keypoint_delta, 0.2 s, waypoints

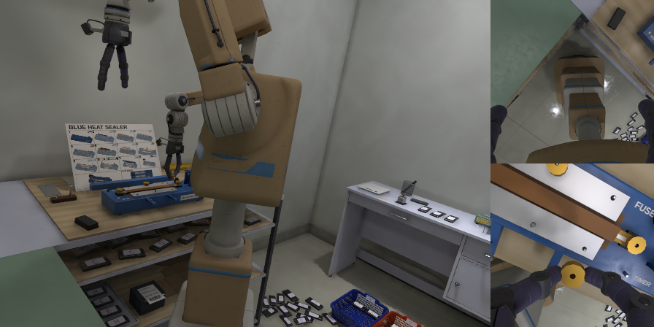R -241 452 1363, 1 100 0, 37 0 93, 18, tips 0 -17 145, 0 17 146. L -329 76 897, 0 100 0, 3 0 100, 126, tips 0 75 146, 0 -74 147. Base. Camera 600, 4 25 97, 99 -15 0

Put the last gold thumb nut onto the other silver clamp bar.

R473506481513500513482500488t500511496i500483493 L500500500
